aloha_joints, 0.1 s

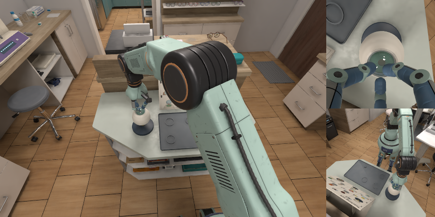R joints -21 37 75 -4 61 -68, 546 206 167, 0 -1 -100, 0 100 -1, 16, tips 0 -16 147, 10 6 146, -17 9 149. Torso joints 271. Base. Camera 49 193 718, 64 -14 -76, -21 -98 0
[-0.359, 0.647, 1.308, -0.064, 1.057, -1.185, 0.11, 0.000, -0.016, 0.147, 0.010, 0.006, 0.146, -0.017, 0.009, 0.149, 0.271, 0.000, 0.000, 0.000]

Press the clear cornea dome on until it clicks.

[-0.361, 0.651, 1.312, -0.065, 1.053, -1.183, 0.17, 0.000, -0.015, 0.147, 0.025, 0.014, 0.151, -0.014, 0.008, 0.147, 0.271, 0.000, 0.000, 0.000]
